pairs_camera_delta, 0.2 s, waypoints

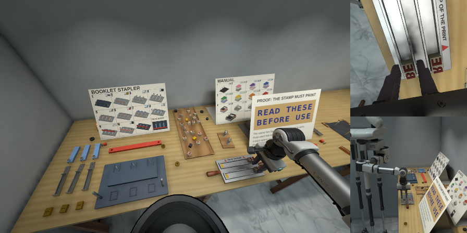R 382 233 570, 0 72 69, -15 -68 72, 28. Base. Camera 1419, 0 -73 -69

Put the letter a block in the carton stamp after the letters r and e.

position x=-27 y=-16 z=+10 rotation rx=+0.0 ry=+8.9 rz=+8.4 | base forward=+0 left=+0 turn_left=+0.0
